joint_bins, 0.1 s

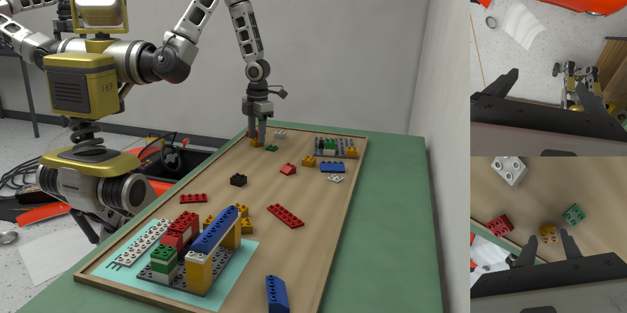R joints 154 18 125 136 40 18 -56, 189 -436 860, 0 0 -100, -61 -79 0, 44. L joints 14 113 12 118 123 -101 31, 288 364 1073, 0 0 -100, 0 -100 0, 110. Torso joints 339. Base. Camera -951 -834 1272, 86 36 -37, 38 -92 0

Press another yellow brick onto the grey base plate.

127 131 129 127 128 126 127 103 128 128 128 128 128 128 128 255 128 128 128 128
